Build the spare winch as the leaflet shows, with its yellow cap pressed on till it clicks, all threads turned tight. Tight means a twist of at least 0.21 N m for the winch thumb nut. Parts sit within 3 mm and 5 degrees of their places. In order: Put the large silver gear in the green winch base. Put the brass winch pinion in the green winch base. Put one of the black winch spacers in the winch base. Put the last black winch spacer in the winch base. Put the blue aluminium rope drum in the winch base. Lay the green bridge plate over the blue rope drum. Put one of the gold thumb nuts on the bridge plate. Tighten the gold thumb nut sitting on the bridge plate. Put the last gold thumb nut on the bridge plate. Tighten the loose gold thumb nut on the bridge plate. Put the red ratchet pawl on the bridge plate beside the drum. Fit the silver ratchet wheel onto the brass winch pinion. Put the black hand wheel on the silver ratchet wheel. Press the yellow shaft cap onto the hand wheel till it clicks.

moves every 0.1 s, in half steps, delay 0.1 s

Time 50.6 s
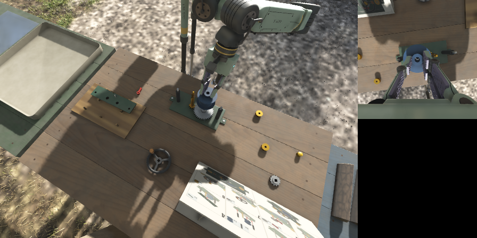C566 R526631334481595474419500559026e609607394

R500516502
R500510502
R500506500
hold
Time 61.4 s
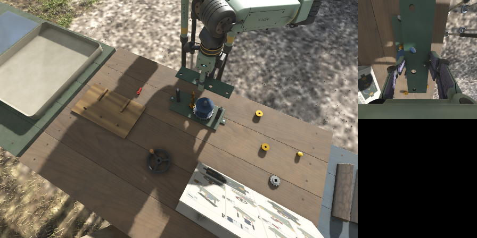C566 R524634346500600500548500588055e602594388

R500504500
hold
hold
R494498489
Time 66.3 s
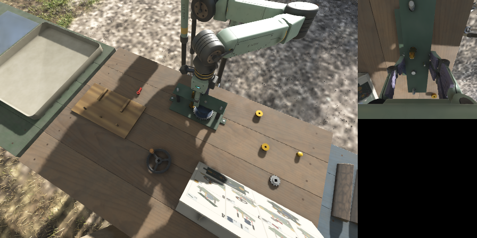C566 R520648338500600500547500588055e598599381

R500502500502502502515
hold
hold
R502500500500500500500
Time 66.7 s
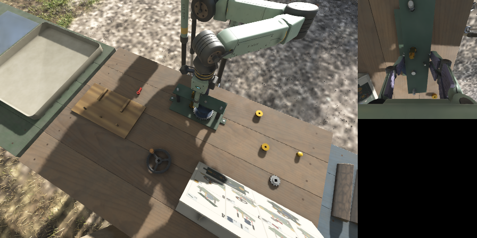C566 R520648338500600500547500588063e598600381

hold
hold
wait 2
R498484500
R498464500
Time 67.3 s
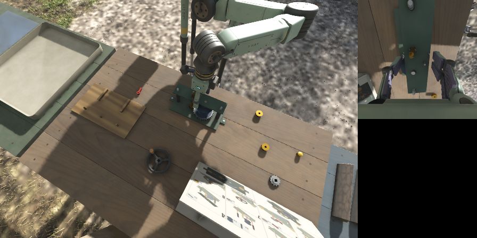C566 R520648338500600500547500588070e598599382

R500432500
R504410501498496500500
R521412498492478501500
R542430493484456501500
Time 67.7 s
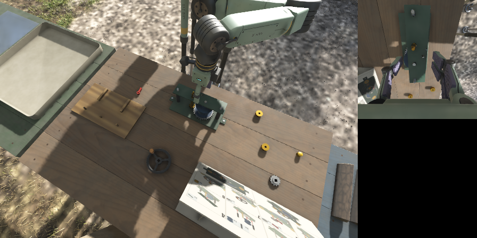C566 R521633338500600499545501589070e598591384

R559464490475440504500
R565494487473432505500
R567512488472430509500
R567516488475430512500
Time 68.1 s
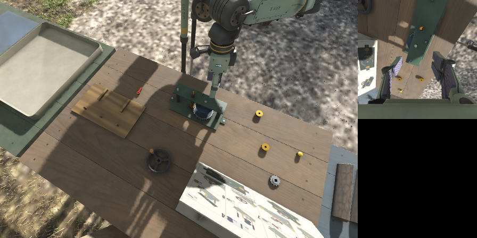C566 R533627336501598481502519598070e606588399

R571518489479428514500
R575518489483424515500
R575522489491424519500
R575526489498424520500
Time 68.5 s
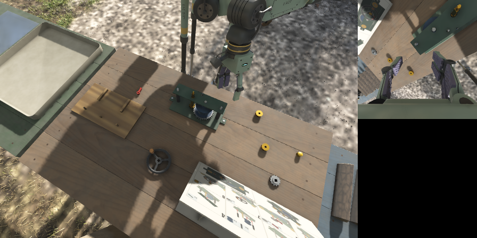C566 R548631334505595469449529581070e613590413

R575532489506424521500
R573538491510426522500
R573544491514426521500
R571546490517426519500
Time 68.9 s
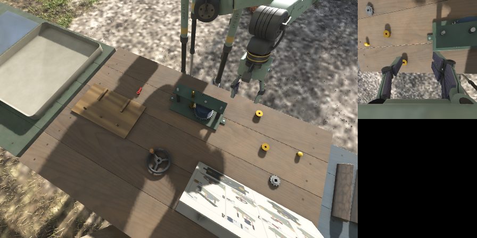C566 R564638332505597476410514542070e615593418

R570548492518426515500
R568552494518428513500
R562558493519434509500
R556562494517442507500
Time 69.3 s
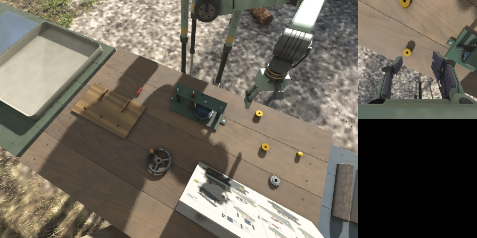C566 R579649330501600492400501490070e616595416

R535552496511462504500
R517536497506480501500
R506518499
R502506500
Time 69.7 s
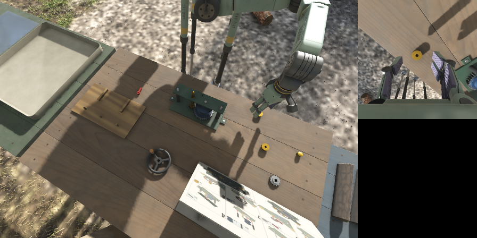C566 R586659329500600500406500466070e616598414

hold
hold
R498516500500500500480
R498532500500502500500
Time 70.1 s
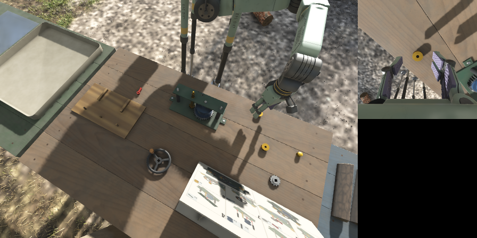C566 R586659329500600500406500466070e616599414

R498536500
R498532500
R500518500
R500506500
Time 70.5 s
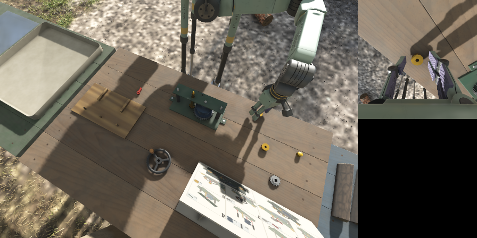C566 R585666329500600500406500467050e617602414

hold
hold
R500500500500500500460
R500500500500500500460
R500500500500500500460
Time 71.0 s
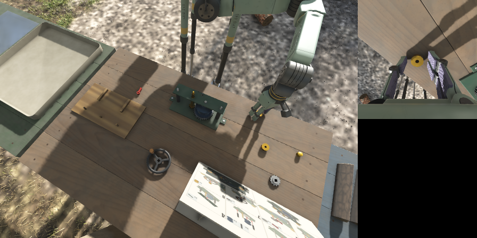C566 R585666329500600500406500467048e617602414

R500500500500500500460
R500500500500500500463
hold
hold
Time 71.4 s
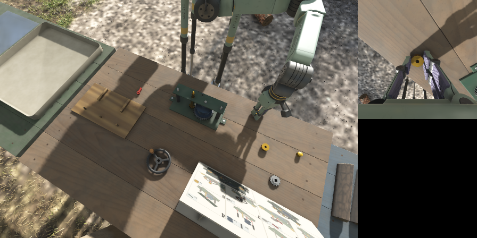C566 R585666329500600500406500467028e617602414

hold
R500492500
R498478500
R488454500500490500500
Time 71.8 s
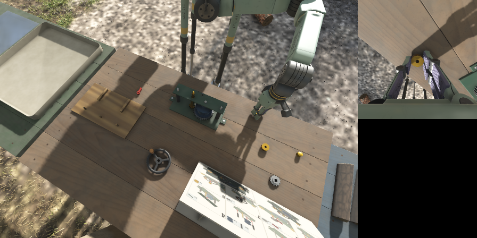C566 R585665329500600500406500467028e616601414

R468428498500476500500
R444414496500460500500
R422416492500444500500
R408424491500434500500
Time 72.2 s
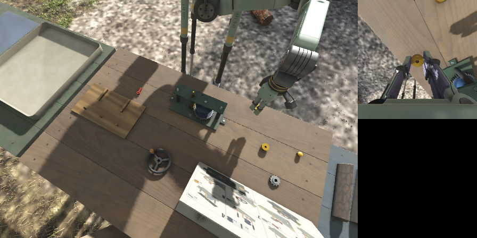C566 R575648328500600499418500442028e612590411

R398426492502428500500e467464449
R394436491502424500500e466476443
R394448491500422500500e464484441
R396468491500424500500e462488442
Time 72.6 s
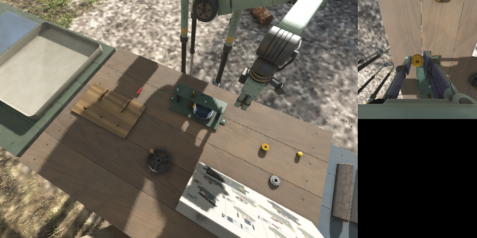C566 R552634326501600500461500408028e605583399

R404492493500430502500e468508441
R430514493500446502500e478514455
R462528497500470500500e490514476
R486526499500488500500
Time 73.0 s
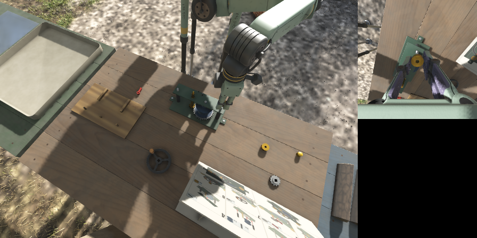C566 R537636325501600500498500400028e599585389

hold
R500502500
hold
hold
R506502499500486500500
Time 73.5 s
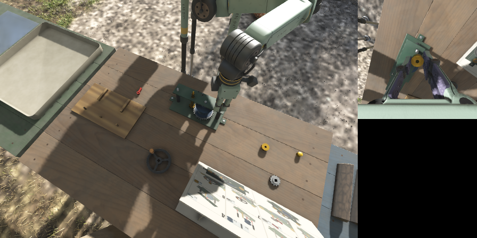C566 R536637325501600500499500400028e599585389

R512506500500472500500
R516510499500466500500
R516512501500464500500
R510514500500478502500
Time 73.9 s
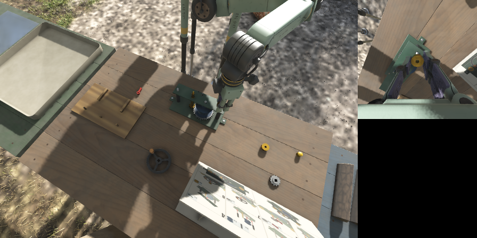C566 R539639325501600500516500401028e600584391

R504514501500492500500
R502514500
R500514498
hold
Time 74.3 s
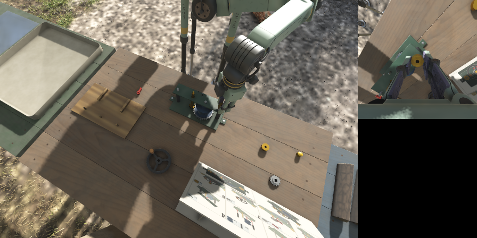C566 R540642325501600501526500403027e601585392

R500502498
R500502498498500500500
hold
R500502498498508500500
R500502498498548502500
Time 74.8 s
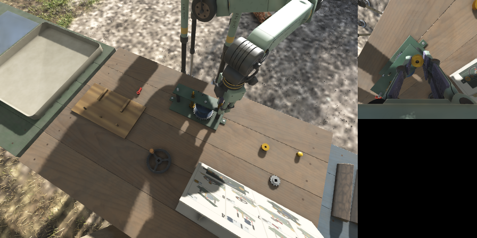C566 R540643325501600501525500403027e601585392

R500502498500594502500
R498502498500618500500
R498502498500622500500e508542487
R498502498500622500500
